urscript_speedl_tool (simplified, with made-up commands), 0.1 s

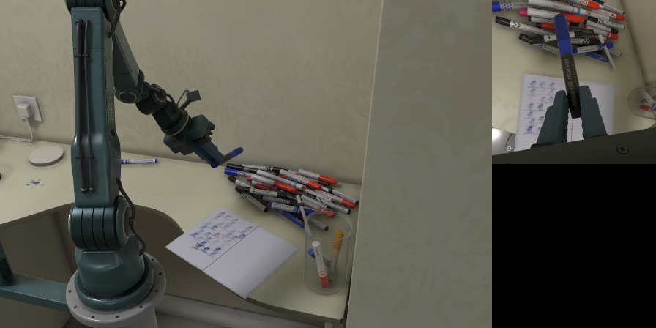R -96 682 1041, 56 81 16, 80 -49 -34, 15. Camera 880, -2 56 83, 100 3 0

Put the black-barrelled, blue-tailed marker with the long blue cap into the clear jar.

speedl(in_tool([-0.033, 0.128, -0.024, -0.01, -0.05, -0.71]), a=5)
rq_move(234)
